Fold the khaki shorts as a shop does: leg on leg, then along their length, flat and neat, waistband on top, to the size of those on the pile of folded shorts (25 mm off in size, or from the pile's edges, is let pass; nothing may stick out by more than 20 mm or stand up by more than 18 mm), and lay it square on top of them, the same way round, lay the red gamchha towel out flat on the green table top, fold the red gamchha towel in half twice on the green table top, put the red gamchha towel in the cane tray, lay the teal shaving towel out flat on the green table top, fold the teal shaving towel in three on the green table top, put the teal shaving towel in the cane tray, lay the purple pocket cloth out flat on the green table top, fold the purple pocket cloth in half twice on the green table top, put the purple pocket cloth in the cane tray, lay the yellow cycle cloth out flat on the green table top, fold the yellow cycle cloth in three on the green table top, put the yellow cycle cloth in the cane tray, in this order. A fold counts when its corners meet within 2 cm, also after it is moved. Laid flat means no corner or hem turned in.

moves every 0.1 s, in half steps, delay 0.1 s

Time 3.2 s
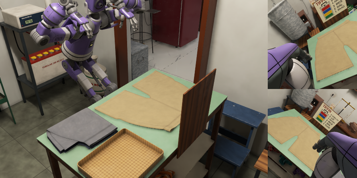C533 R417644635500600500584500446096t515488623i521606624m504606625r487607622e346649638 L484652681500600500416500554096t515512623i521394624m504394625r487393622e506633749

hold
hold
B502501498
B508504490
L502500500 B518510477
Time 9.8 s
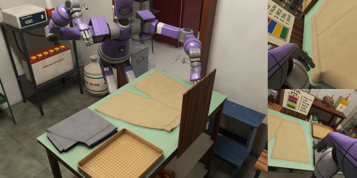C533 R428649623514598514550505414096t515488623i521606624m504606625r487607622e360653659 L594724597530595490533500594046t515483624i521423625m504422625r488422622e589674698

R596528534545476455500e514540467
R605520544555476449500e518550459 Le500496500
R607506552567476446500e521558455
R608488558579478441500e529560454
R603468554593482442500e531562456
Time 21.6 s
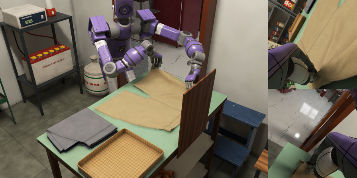C533 R533722672500600500572500569000t515535625i521550625m508551627r487547622e456706632 L587726594522593470572505569000t516454624i520441625m505456624r488452622e587678696

hold
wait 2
R500498500 L500498498
R498488498 L498494498
R494476494500500498500 L496486496500498500500
R489462489 L494478492500494500500
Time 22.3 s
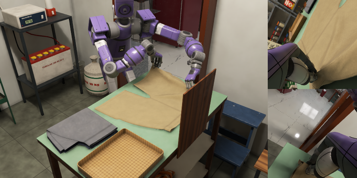C533 R533719671501600500572500569000t515535625i521550625m508551627r487547622e456705631 L586725594523593470572505569000t516454624i520441625m505456624r488452622e587678696

R485450485502500496500 L491472488500492500500
R483444481 L489468487500492500500e502478492
R483448481502502496500 L487468487500494500500
R483450479500502496500 L487470487500494500500
R481450479500502496500e482464475 L487470485500494500500
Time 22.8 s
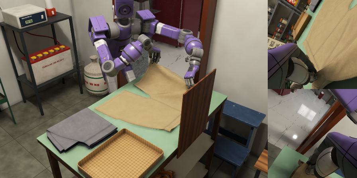C533 R529706667505600501573496568000t515535625i521550625m508551627r487547621e454700627 L584717591524593471567505574000t516454624i519441625m505456624r488452622e587673694

R479452477500500496500e476456469 L487472485500492500500m500507496
R478454475502500496500e474460473 L485472483500492500500
R476456475502502496500 L485472483500492498500
R474456473502502496500 L483470481500492498500
R474456469502502494500 L481472481500492498500
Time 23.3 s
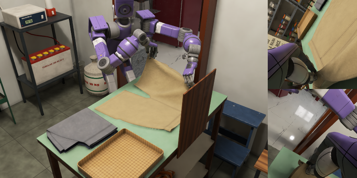C533 R523694661508600501573493567000t515535625i521550625m508551627r487547621e448692621 L580710587527592473562505578000t515454623i519440625m504458623r488452622e586669690

R472456468502502494500 L481474479500492498500
R470458468502502496500 L483474477500492496500
R470460466502502496500 L481474477500492498500
R470464464502502494500 L479476477498492498500
R468468464 L479480477498492498500
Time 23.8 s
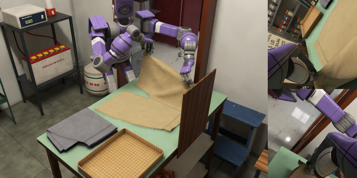C533 R515684652514599502574488566000t515535625i521550625m508551627r487547621e440688618 L575703581531592475556504583000t515454623i519440625m504458623r488452622e583665685

R468472466500500496500 L478482475500492498500
R468476464500502494500 L478482475500490498500
R466478462502502494500 L478484475500490498500
R466480462502502494500 L478486475502492498500
R466480460502500494500 L476488473502492498500
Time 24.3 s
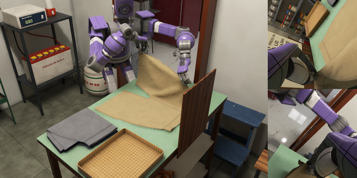C533 R507677642519598503574483565000t515535625i521550625m508551627r487547621e432686617 L570699575534591478550503587000t515454623i519440625m504458623r488452622e577662678

R463482458502500494500 L476488471500492496500
R461484456502502494500 L476490471500492498500
R461486456502502494500 L476490471502492498500
R461488456500502494500 L474492471502492498500e466482472
R461490456502502496500 L474492471500490498500
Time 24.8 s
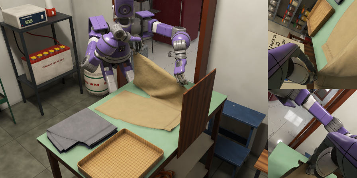C533 R497673631525597504574478564000t515535625i521550625m508551627r487547621e422687617 L563696568537591481543501590000t515454623i519440625m504458623r488452622e569659670

R468492466502500496500 L481494477500492498500
R476494475 L485496483
R487498487 L493500490500498500500
R496500494
hold
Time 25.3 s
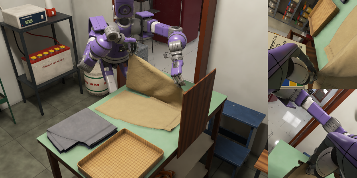C533 R492672626527596505573476564000t515535625i521550625m508551627r487547621e418687618 L560695564539591483539500592000t515454623i519440625m504458623r488452622e564658666

L500500502
hold
hold
R500500500500502498500
hold
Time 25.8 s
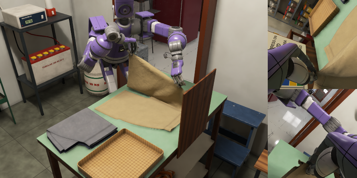C533 R492672626527596505573476563000t515535625i521550625m508551627r487547621e418687618 L560695564539591483539501592000t515454623i519440625m504458623r488452622e564658666

R500500502
L502500500 B500499500
R502500504 L502500502 B500498500
R502500504 L502500504 B501497500
R504500504 L504500506 B502497500
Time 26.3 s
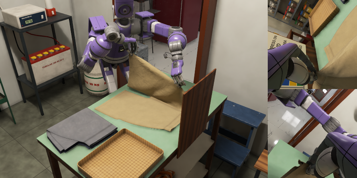C533 R492673626528596505574476563000t515535625i521550625m508551627r487547621e417687617 L560695564539591483540501592000t515454623i519440625m504458623r488452622e564658666

R506500506 L506500506 B502497500
R508500508 L508500508 B502496500
R507498510 L507500510 B502495500
R507498510 L509500510 B503494500
R509500510 L509500510 B503493500
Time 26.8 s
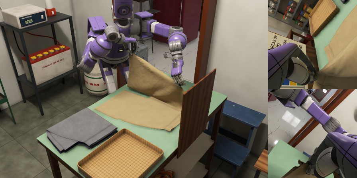C533 R492672626528596505574476563000t515535625i521550625m508551627r487547621e417687615 L560695564539591483539501592000t515454623i519440625m504458623r488452622e565658666

R511500511 L511500511 B503492500
R511498513 L511500513 B503492500
R511498515 L511500515 B504492500
R515500515 L515500515 B505491500
R515500515 L517500515 B505490500
